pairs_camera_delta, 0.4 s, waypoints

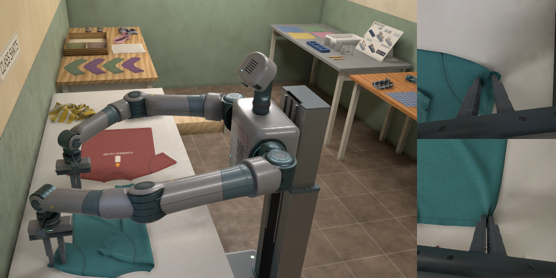R -545 231 1618, -5 88 48, -97 8 -23, 4. L -508 406 1307, -5 87 49, -97 8 -23, 25. Base. Camera 1805, 4 -87 -49

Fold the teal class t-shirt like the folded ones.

R: position x=+0 y=+3 z=+3 rotation rx=+0.2 ry=+0.0 rz=+0.0 grip=-1 | L: position x=+5 y=+3 z=+4 rotation rx=+0.0 ry=+0.1 rz=-0.3 grip=-9 | base forward=+0 left=+0 turn_left=+0.0
